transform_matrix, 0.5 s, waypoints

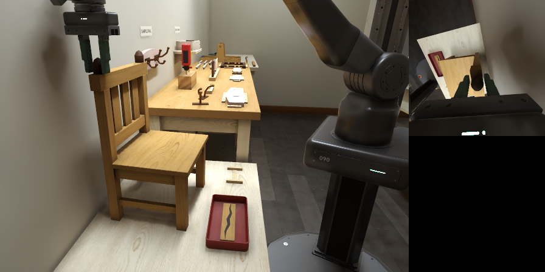R 519 -551 437, 0 0 -100, 33 -95 0, 34. Base. Camera 942 35 531, -78 -51 -37, -55 83 1
matrix: 0.945 0.327 -0.001 0.519 0.327 -0.945 0.000 -0.551 -0.001 -0.001 -1.000 0.437; gripper: 0.034
base: 0.000 0.000 0.000

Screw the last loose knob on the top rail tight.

matrix: 0.248 0.969 -0.004 0.518 0.969 -0.248 0.000 -0.549 -0.001 -0.003 -1.000 0.437
